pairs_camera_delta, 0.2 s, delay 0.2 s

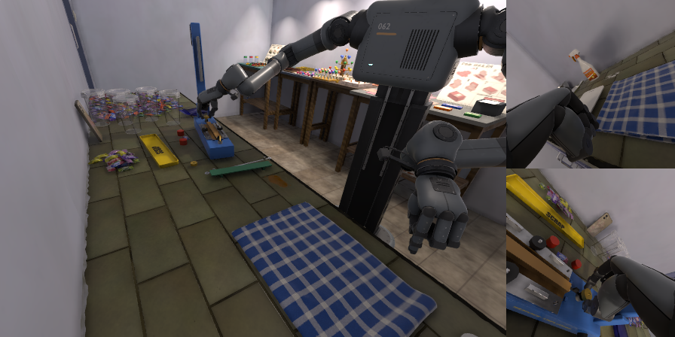R -208 -235 1016, -21 66 73, -97 -5 -23, 5, tips 14 31 123, 25 61 124, 6 44 72, -13 40 64. L 304 144 423, -14 97 19, 29 -14 95, 0, tips 24 -44 81, 24 -47 124, 6 -44 75, -13 -41 67. Base. Camera 395, 4 -86 -50

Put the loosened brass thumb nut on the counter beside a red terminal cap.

R: position x=+0 y=-4 z=-3 grip=-5 thumb thumb_x=+5 thumb_y=+20 thumb_z=-6 index index_x=-2 index_y=-18 index_z=-7 middle middle_x=+0 middle_y=+0 middle_z=-4 ring ring_x=+0 ring_y=+0 ring_z=-4 | L: position x=+0 y=+0 z=+0 thumb thumb_x=+0 thumb_y=+0 thumb_z=+0 index index_x=+0 index_y=+1 index_z=+0 middle middle_x=+0 middle_y=+0 middle_z=+1 ring ring_x=+0 ring_y=+0 ring_z=+0 | base forward=+0 left=+0 turn_left=+0.0
